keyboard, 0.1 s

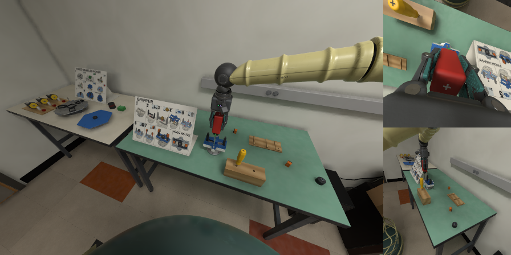R 128 399 483, 0 100 1, -94 0 33, 42. Base. Camera 659, 0 66 75, 100 0 0

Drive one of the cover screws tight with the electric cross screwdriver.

> x10
